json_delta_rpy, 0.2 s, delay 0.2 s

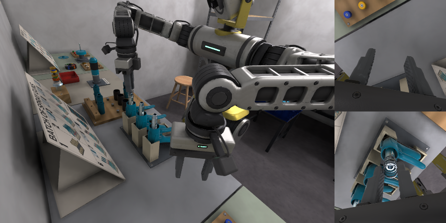R 414 -116 204, -4 4 -100, -71 -70 0, 22. L 469 290 184, 0 0 -100, 76 -65 0, 48. Base. Camera 672 426 497, -54 -63 -56, -80 60 8

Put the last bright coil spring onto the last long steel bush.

{"right": {"position": {"x": -0.9, "y": 0.6, "z": -25.9}, "rotation": {"roll": -0.8, "pitch": -0.3, "yaw": 0.0}, "grip": 0.11}}
